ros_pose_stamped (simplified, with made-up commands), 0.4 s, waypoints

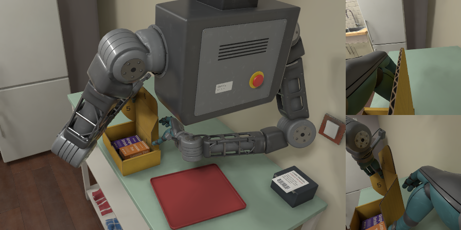R 256 38 177, 72 37 -59, 65 -65 38, 86, tips 15 -7 123, 21 93 126, 4 94 126, -13 95 122. L 504 49 197, 24 -42 -88, -94 -32 -11, 0, tips 14 -36 123, 20 -47 124, 4 -54 125, -12 -64 121. Base. Camera -599 487 865, 73 -43 -53, -48 -87 5
right_pose: {position: {x: 0.2562, y: 0.0375, z: 0.1770}, orientation: {x: 0.790, y: 0.416, z: 0.451, w: 0.005}}
right_gripper: {position: 0.0861}
right_thumb: {thumb_x: 0.0153, thumb_y: -0.0074, thumb_z: 0.1232}
right_index: {index_x: 0.0209, index_y: 0.0935, index_z: 0.1256}
right_middle: {middle_x: 0.0040, middle_y: 0.0939, middle_z: 0.1255}
right_ring: {ring_x: -0.0127, ring_y: 0.0948, ring_z: 0.1219}
left_pose: {position: {x: 0.5042, y: 0.0489, z: 0.1971}, orientation: {x: 0.780, y: -0.574, z: 0.227, w: 0.100}}
left_gripper: {position: 0.0000}
left_thumb: {thumb_x: 0.0138, thumb_y: -0.0365, thumb_z: 0.1230}
left_index: {index_x: 0.0200, index_y: -0.0470, index_z: 0.1242}
left_middle: {middle_x: 0.0040, middle_y: -0.0541, middle_z: 0.1252}
left_ring: {ring_x: -0.0119, ring_y: -0.0638, ring_z: 0.1208}
base: {forward: 0.0000, left: 0.0000, turn_left: 0.000}

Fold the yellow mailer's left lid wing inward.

right_pose: {position: {x: 0.2660, y: 0.0422, z: 0.1790}, orientation: {x: 0.790, y: 0.415, z: 0.451, w: 0.005}}
right_gripper: {position: 0.0791}
right_thumb: {thumb_x: 0.0152, thumb_y: 0.0005, thumb_z: 0.1246}
right_index: {index_x: 0.0209, index_y: 0.0939, index_z: 0.1256}
right_middle: {middle_x: 0.0040, middle_y: 0.0942, middle_z: 0.1255}
right_ring: {ring_x: -0.0126, ring_y: 0.0952, ring_z: 0.1218}
left_pose: {position: {x: 0.5038, y: 0.0492, z: 0.1964}, orientation: {x: 0.781, y: -0.573, z: 0.227, w: 0.098}}
left_thumb: {thumb_x: 0.0184, thumb_y: -0.0650, thumb_z: 0.1097}
left_index: {index_x: 0.0193, index_y: -0.0299, index_z: 0.1151}
left_middle: {middle_x: 0.0047, middle_y: -0.0424, middle_z: 0.1189}
left_ring: {ring_x: -0.0121, ring_y: -0.0628, ring_z: 0.1198}
